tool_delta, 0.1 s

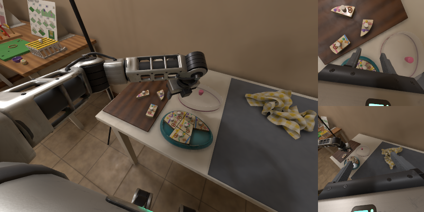R 471 91 78, -25 44 86, 96 0 27, 110. L 75 385 397, -14 92 37, 93 -1 36, 56. Base. Head 17 49. Camera 476, 0 76 65, 100 0 0

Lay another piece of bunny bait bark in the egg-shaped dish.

R500500500 L531489514506493484500 B500500500 E500500
